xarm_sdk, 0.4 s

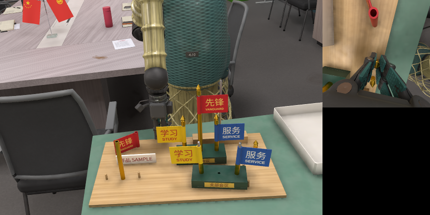R 650 -128 49, 0 0 -100, -100 5 0, 11. Base. Camera 1744 -5 765, -87 -9 -48, -6 99 -8
arm.set_servo_cartesian([650.3, -128.5, 49.4, -179.9, 0.0, -93.0])
arm.set_gripper_position(83)
base.move(0.0, 0.0, 0.0)

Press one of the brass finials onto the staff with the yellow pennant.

arm.set_servo_cartesian([669.9, -125.2, 125.8, -179.9, 0.0, -93.0])
arm.set_gripper_position(0)
base.move(0.1, 0.0, 0.0)
